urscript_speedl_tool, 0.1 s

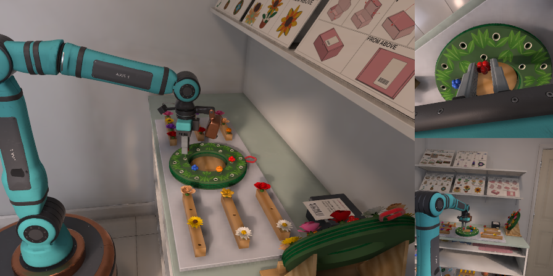R -51 575 1025, 0 100 0, 9 0 100, 23. Base. Camera 1499, 2 46 89, 100 -4 0

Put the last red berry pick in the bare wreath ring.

speedl(in_tool([0.011, 0.000, 0.009, 0.00, 0.00, 0.00]), a=5)
rq_move(216)
set_base([0.000, 0.000, 0.00])
